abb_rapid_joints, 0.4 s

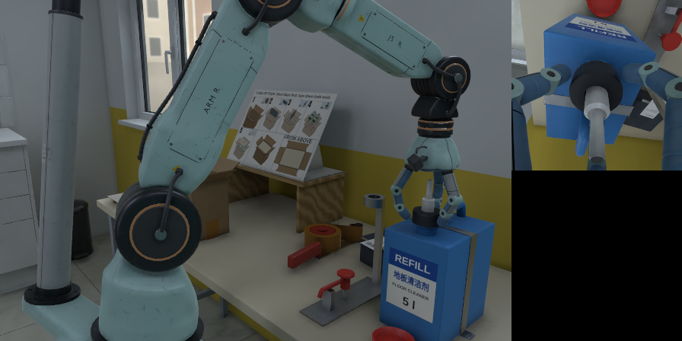R joints 33 14 96 6 62 -96, 397 -251 249, 0 0 -100, 49 87 0, 59, tips 0 -38 146, 33 19 146, -33 19 146. Torso joints 219. Base. Camera -386 -494 524, 74 63 -24, 65 -76 -1
MoveAbsJ [32.7,14.2,96.0,6.2,61.5,-95.7], vmax, fine, tool0;
g_MoveTo 59.2;
Set_thumb [0.0,-37.6,145.9];
Set_index [32.6,18.6,146.3];
Set_middle [-32.5,19.0,146.2];
Set_torso [219.1];
Set_base [0.0,0.0,0.0];

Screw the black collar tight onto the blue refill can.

MoveAbsJ [32.6,14.0,96.2,5.9,61.2,-146.1], vmax, fine, tool0;
g_MoveTo 57.2;
Set_thumb [0.0,-35.6,145.9];
Set_index [30.7,17.6,146.3];
Set_middle [-30.6,18.0,146.2];
